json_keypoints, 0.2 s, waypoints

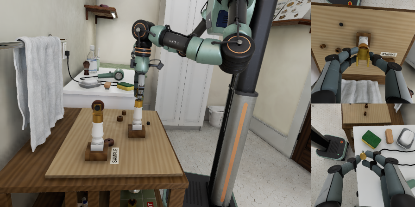R 522 -216 244, -4 60 -80, 97 22 12, 3, tips 0 -12 145, 12 13 146, -12 4 143. L 377 375 184, 1 0 -100, -30 96 0, 20, tips 0 19 145, 12 -18 147, -12 -18 146. Base. Camera 229 1123 395, 10 -95 -30, -99 -14 10
{"right": {"points": [526.1, -288.3, 339.7, 510.3, -218.3, 242.8, 533.0, -213.1, 245.6], "thumb": [0.0, -12.3, 145.0], "index": [11.5, 12.5, 146.3], "middle": [-11.5, 3.9, 143.3]}, "left": {"points": [375.8, 375.2, 304.3, 370.7, 393.7, 184.3, 382.4, 355.9, 184.4], "thumb": [0.0, 18.6, 145.2], "index": [11.5, -17.9, 146.6], "middle": [-11.5, -18.3, 146.4]}, "base": [0.0, 0.0, 0.000]}

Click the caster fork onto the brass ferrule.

{"right": {"points": [525.9, -288.2, 339.8, 511.7, -217.8, 243.2, 531.1, -213.4, 245.6], "thumb": [0.0, -4.1, 141.5], "index": [11.5, 0.0, 140.8], "middle": [-11.5, 3.6, 143.2]}, "left": {"points": [375.9, 375.2, 303.4, 373.1, 386.6, 183.3, 380.4, 363.0, 183.4], "thumb": [0.0, 6.7, 140.3], "index": [11.5, -7.0, 142.7], "middle": [-11.5, -9.0, 142.9]}, "base": [-0.1, 0.1, 0.000]}
